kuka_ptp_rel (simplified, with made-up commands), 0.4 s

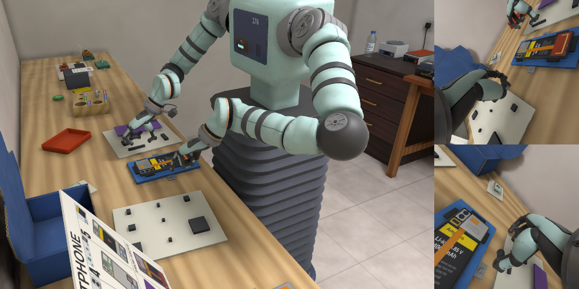R joints 34 26 -54 113 46 -119 111, 415 -80 61, -1 -4 -100, 99 -13 0, 28, tips 13 12 91, 13 67 92, 6 37 62. L joints 34 63 -63 134 44 -72 76, 342 156 74, 0 0 -100, -88 48 0, 0, tips 27 -66 80, 24 -93 102, 5 -34 54. Torso joints 344. Base. Camera 625 878 585, -39 -78 -49, -89 45 -1

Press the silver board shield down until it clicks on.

R: PTP_REL {A1 -12.01, A2 0.32, A3 12.46, A4 5.44, A5 2.86, A6 -18.98, A7 18.77}
L: PTP_REL {A1 4.85, A2 -12.13, A3 -1.58, A4 -5.53, A5 2.53, A6 -9.14, A7 3.98}
